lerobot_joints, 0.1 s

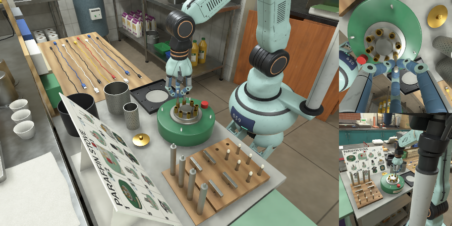R joints 11 2 112 2 56 52, 381 -71 154, 0 0 -100, 45 -89 0, 5, tips 0 -9 146, 9 5 146, -10 6 146. Torso joints 216. Base. Camera 789 478 627, -43 -64 -64, -83 56 0
{"j1.pos": 10.6, "j2.pos": 2.4, "j3.pos": 111.7, "j4.pos": 2.1, "j5.pos": 56.3, "j6.pos": 51.6, "grip.pos": 3, "thumb_x.pos": 0.0, "thumb_y.pos": -9.1, "thumb_z.pos": 146.0, "index_x.pos": 9.2, "index_y.pos": 5.3, "index_z.pos": 146.1, "middle_x.pos": -9.8, "middle_y.pos": 5.7, "middle_z.pos": 145.9, "t1.pos": 215.5, "forward.pos": 0.0, "left.pos": 0.0, "turn_left.pos": 0.0}

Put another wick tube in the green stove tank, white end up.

{"j1.pos": 10.5, "j2.pos": 2.7, "j3.pos": 112.1, "j4.pos": 2.1, "j5.pos": 55.5, "j6.pos": 51.6, "grip.pos": 0, "thumb_x.pos": 0.0, "thumb_y.pos": 0.0, "thumb_z.pos": 141.1, "index_x.pos": -3.5, "index_y.pos": -1.7, "index_z.pos": 138.4, "middle_x.pos": 3.3, "middle_y.pos": -2.2, "middle_z.pos": 137.9, "t1.pos": 215.5, "forward.pos": 0.1, "left.pos": 0.1, "turn_left.pos": 0.0}
